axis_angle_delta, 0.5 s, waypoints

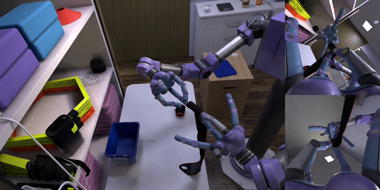R 711 -126 537, 0 99 -14, -83 8 55, 13, tips 0 -17 179, 144 0 159, 0 16 179, -146 0 157. L 699 -14 534, 0 -99 17, 24 16 96, 0, tips 0 10 180, 131 0 169, 0 -10 180, -131 0 169. Camera 1078 303 1140, -30 -66 -69, -83 54 -15

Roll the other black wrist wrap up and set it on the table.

right position: 0.2 -0.1 0.2; rotation: 0.01 -0.99 0.14 37.8; gripper: 1.3; thumb: 0.0 0.0 0.0; index: 0.3 0.0 -0.2; middle: 0.0 0.0 0.0; ring: 0.0 0.0 0.0
left position: 0.0 0.0 0.0; gripper: 0.0; thumb: 0.0 -0.6 -0.3; index: 0.0 0.0 0.0; middle: 0.0 0.8 -0.4; ring: 0.0 0.0 0.0
